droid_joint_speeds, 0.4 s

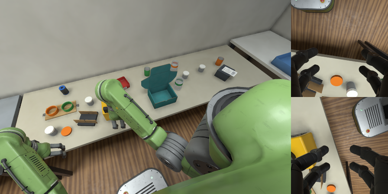R joints -23 -32 86 67 104 164 -29, 409 -61 263, 4 -1 -100, -92 39 -4, 38, tips 18 -27 146, 18 27 146, -18 27 146, -18 -27 146. L joints 17 -19 53 84 105 165 -2, 419 300 189, 0 0 -100, 0 100 0, 79, tips 18 47 147, 18 -48 147, -18 -48 147, -18 48 147. Torso joints 758. Base. Camera 93 -36 857, 52 -28 -81, -48 -88 0

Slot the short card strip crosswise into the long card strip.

[0.00, -0.01, 0.01, 0.01, 0.00, 0.00, 0.00, 0.70, 0.000, 0.000, 0.000, 0.000, 0.000, 0.000, 0.000, 0.000, 0.000, 0.000, 0.000, 0.000, 0.00, -0.01, 0.01, 0.01, 0.00, 0.00, 0.00, 0.37, 0.000, 0.000, 0.000, 0.000, 0.000, 0.000, 0.000, 0.000, 0.000, 0.000, 0.000, 0.000, 0.000, 0.219, 0.201, -0.137]
